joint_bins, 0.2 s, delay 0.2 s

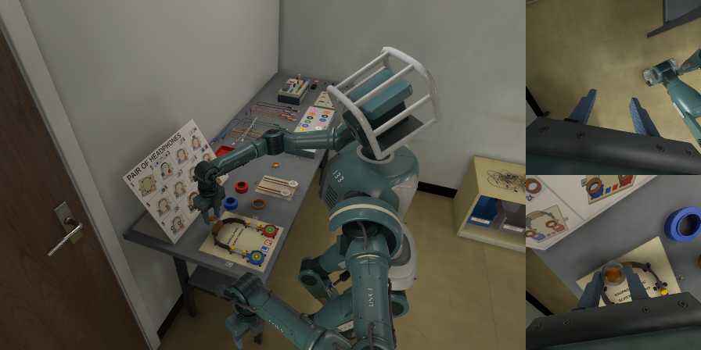R joints 79 4 -79 63 -105 93 85, 534 14 70, 1 1 -100, -46 -89 -1, 39. L joints 73 96 -83 127 84 -80 -4, 304 400 66, 1 1 -100, -59 -81 -1, 57. Torso joints 345. Base. Camera 177 812 950, 16 -76 -62, -98 -20 0

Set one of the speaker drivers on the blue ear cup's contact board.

121 122 129 156 124 136 153 76 128 128 128 128 128 128 128 132 129 128 128 128
